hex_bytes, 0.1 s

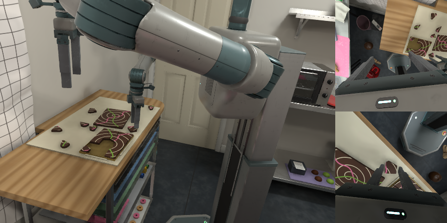R -117 586 1152, -1 100 0, 38 0 -93, 54. L -266 222 708, 0 100 0, -14 0 99, 128. Base. Camera 634, 4 40 92, 100 -10 0

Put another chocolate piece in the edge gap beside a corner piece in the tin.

7FE7FA833800800800885800800800800800800000800800800
